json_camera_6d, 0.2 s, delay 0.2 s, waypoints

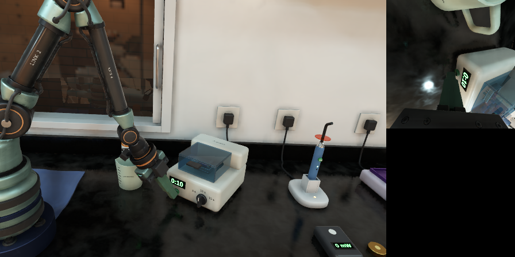R -59 185 747, 41 74 53, 53 -66 52, 0. Camera 1366, 7 -93 -37
{"arm": {"position": [-0.059, 0.185, 0.747], "rotation": [-0.741, -0.067, 0.668, 0.533, -0.665, 0.523], "gripper": 0.000}}

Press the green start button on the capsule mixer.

{"arm": {"position": [-0.063, 0.185, 0.739], "rotation": [-0.735, -0.068, 0.675, 0.539, -0.663, 0.520], "gripper": 0.000}}
